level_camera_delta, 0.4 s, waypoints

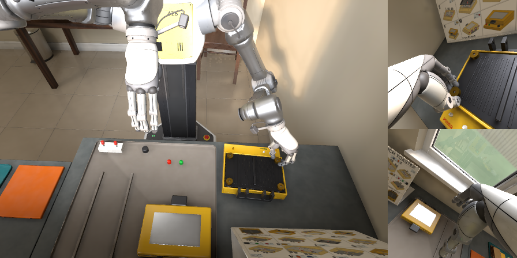R -95 393 392, 0 100 0, -4 0 -100, 104, tips 9 -10 133, 25 112 135, 7 113 135, -11 113 131. L 325 769 482, 0 100 0, -74 0 67, 19, tips 15 -30 134, 26 -65 136, 7 -65 136, -10 -44 71. Base. Camera 836, 0 77 64, 100 0 0

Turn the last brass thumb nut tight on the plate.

R500500500500500500500 L500500500500555500484t500495499i499504499m500502499r500500496 B500500500
